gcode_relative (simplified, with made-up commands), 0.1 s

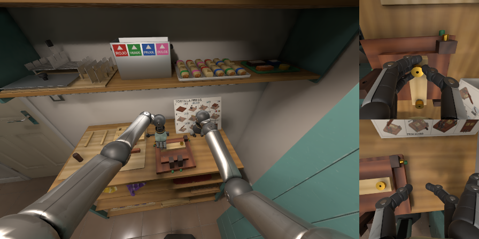R 701 -133 173, 30 -4 -95, 14 -99 8, 27, tips 0 -23 145, 23 101 130, 0 22 147, -23 101 131. L 664 122 109, 0 1 -100, 100 6 0, 16, tips 0 14 143, 23 -3 142, 0 -20 147, -23 -16 147. Base. Head 0 41. Camera 142 0 811, 75 0 -66, 0 -100 0

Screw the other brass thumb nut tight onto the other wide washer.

T1 G91 G1 X0.0 Y0.0 Z0.0 A0.0 B0.0 C0.0 S27.2
T2 G91 G1 X1.4 Y-0.9 Z0.0 A0.0 B0.2 C-12.1 S1.2
T2 M100 (middle) 0.0 -1.0 0.1
